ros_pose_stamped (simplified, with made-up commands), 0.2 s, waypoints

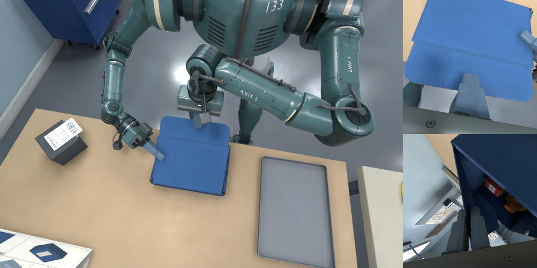R 417 -184 128, 44 84 -33, -56 -3 -83, 6. L 331 -77 230, 16 -4 -99, 2 -100 5, 0. Base. Camera 599 -21 757, -41 -7 -91, -18 98 1
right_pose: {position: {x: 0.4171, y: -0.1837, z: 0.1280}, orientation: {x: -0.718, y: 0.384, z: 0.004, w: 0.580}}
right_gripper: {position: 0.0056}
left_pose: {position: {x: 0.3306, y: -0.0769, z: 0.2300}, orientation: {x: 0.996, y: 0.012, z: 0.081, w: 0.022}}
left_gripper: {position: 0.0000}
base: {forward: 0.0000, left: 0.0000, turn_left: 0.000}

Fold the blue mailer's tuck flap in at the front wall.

right_pose: {position: {x: 0.4170, y: -0.1840, z: 0.1250}, orientation: {x: -0.716, y: 0.388, z: 0.008, w: 0.580}}
right_gripper: {position: 0.0000}
left_pose: {position: {x: 0.3213, y: -0.1104, z: 0.2135}, orientation: {x: 0.996, y: 0.014, z: 0.085, w: -0.002}}
